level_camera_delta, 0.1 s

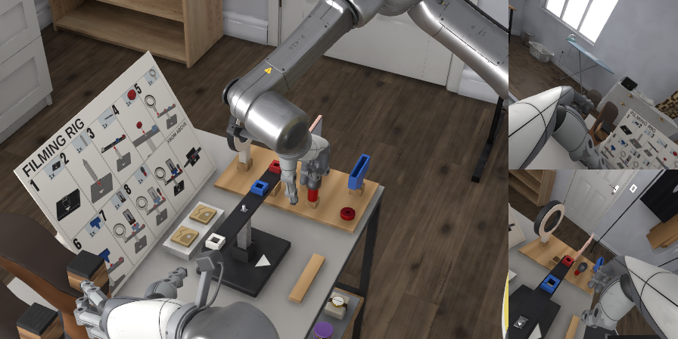R 84 903 1000, 1 100 -7, 53 5 85, 42, tips 14 21 134, 25 80 136, 7 80 135, -11 44 71. L -158 742 639, -15 43 89, 97 -12 22, 104, tips 9 10 133, 25 -112 135, 6 -113 135, -11 -113 131. Base. Camera 1072, 0 65 76, 100 0 0

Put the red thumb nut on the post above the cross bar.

R509502503500482500499t500500500i500500500m500500500r500500500 L500500500500500500500t500500500m500500500 B500500500
